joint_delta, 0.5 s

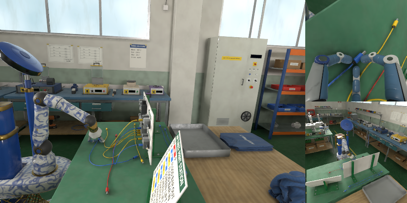R joints 5 -1 -2 121 39 64 -47, 409 99 8, 10 56 -82, 92 26 29, 24, tips 0 -19 132, 18 10 133, -17 11 133. Torso joints 298. Base. Camera 627 -1219 647, 13 96 -24, 99 -12 4

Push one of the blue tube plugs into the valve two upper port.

R498505502508505486493497t500502501i497498500m502498500 B500500500
